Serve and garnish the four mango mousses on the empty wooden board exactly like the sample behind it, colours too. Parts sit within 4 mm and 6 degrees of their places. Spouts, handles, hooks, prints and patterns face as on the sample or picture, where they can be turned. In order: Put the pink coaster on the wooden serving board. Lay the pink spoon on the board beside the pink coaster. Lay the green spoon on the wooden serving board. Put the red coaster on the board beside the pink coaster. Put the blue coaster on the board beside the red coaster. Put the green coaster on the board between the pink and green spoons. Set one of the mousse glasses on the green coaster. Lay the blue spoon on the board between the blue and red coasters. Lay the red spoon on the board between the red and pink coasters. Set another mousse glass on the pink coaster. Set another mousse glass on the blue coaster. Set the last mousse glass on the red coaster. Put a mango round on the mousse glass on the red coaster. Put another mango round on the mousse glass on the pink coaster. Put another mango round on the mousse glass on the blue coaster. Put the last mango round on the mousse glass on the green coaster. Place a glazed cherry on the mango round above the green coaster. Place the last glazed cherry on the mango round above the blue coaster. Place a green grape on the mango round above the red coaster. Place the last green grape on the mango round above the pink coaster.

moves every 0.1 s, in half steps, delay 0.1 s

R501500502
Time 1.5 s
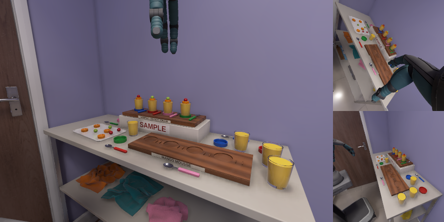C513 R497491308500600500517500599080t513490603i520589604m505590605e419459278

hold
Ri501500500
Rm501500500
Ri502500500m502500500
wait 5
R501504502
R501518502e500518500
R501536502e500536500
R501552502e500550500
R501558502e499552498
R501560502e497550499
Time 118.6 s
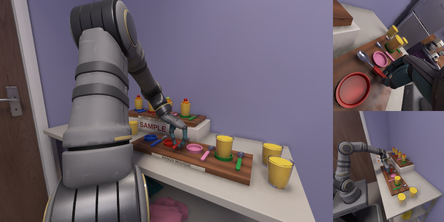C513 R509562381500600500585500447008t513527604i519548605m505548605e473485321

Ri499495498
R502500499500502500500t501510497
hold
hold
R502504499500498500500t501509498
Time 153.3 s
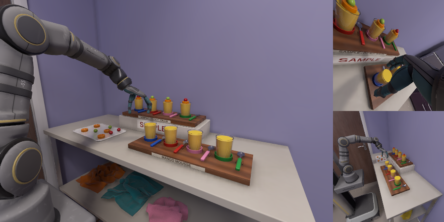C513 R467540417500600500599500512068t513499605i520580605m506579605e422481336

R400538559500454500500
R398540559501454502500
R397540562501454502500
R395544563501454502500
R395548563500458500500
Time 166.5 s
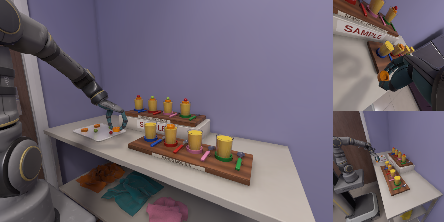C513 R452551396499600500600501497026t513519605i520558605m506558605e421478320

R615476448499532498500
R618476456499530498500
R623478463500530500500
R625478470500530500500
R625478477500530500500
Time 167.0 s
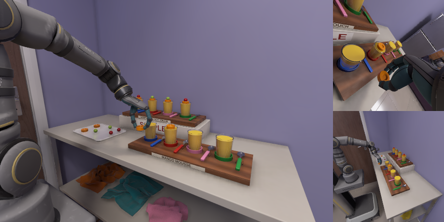C513 R478546385500600500596501474026t513519605i520558605m506558605e423478319

R627478482499528498500
R628480491499524498500
R628484497499522498500
R624492503499518498500
R617502507499516498500
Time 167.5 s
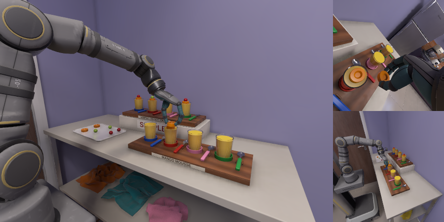C513 R506541381499600500589501454026t513519605i520558605m506558605e428481335

R590514508
R560522506502506499500
R527518505502502499500
hold
hold
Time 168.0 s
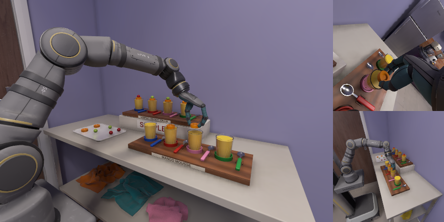C513 R524544382499600500585501447026t513519605i520558605m506558605e438489348

R500500500
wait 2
R499504498
R499510498499500498500
R499516498
R499518498
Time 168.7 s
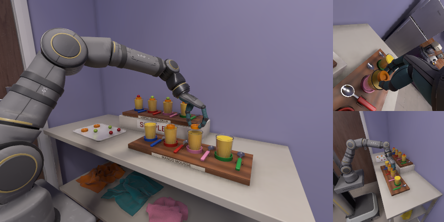C513 R525545382500600500585500447026t513519605i520558605m506558605e438489348

R502516499
R502512499
hold
hold
hold
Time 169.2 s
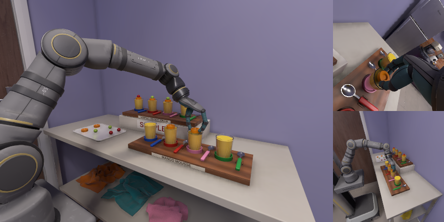C513 R525548382501600500585499447026t513519605i520558605m506558605e438489349

R500500500501500502500t500505499i500497499m500498499
Rt500502500i500499500m500499500
Rt500499500i500501500m500501500
Rt500499500i500502500
Rt500498500i500502500m500502500
R500496500t500498500i500503500m500503500
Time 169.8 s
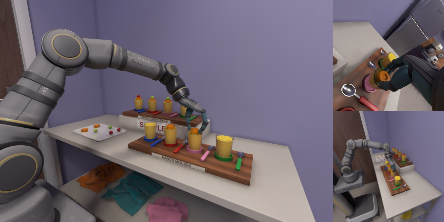C513 R524548382500600500585500447028t512518605i520559605m506559606e438489348

R495482504t500494500i500506500m500507500
R484466510500498500500t500491500i500510500m500510500
R457456528500490500500t500493500
R428456549500478500500
R404470564500468500500
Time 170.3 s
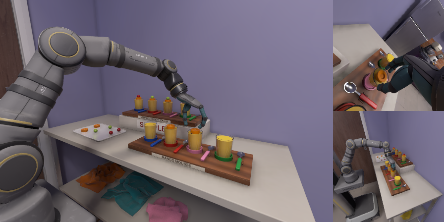C513 R522543384500600500586500449045t512510605i520568605m506568606e436488347

R393486570500460500500
R393500570500456500500
R397506568501454502500
R404510564501454502500
R409510562501454502500
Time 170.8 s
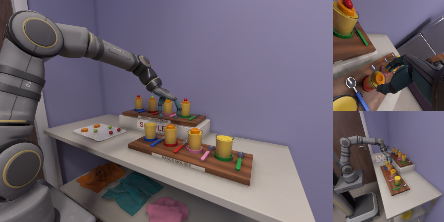C513 R499540399500600500597500476048t512509605i520570605m506570606e427483340

R413510559500454500500
R414510558500454500500
R416510555500454500500
R418510555501452502500
R419510554501452502500
